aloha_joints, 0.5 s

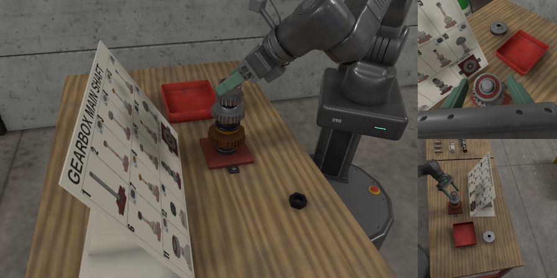R joints 17 35 86 -52 63 -71, 515 -346 198, -11 -70 -71, -99 16 0, 68. Torso joints 380. Base. Camera 1137 -200 537, -75 -23 -61, -31 95 2
[0.299, 0.609, 1.504, -0.900, 1.107, -1.247, 0.62, 0.380, 0.000, 0.000, 0.000]

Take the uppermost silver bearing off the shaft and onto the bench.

[0.299, 0.611, 1.502, -0.901, 1.109, -1.248, 0.36, 0.380, 0.000, 0.000, 0.000]
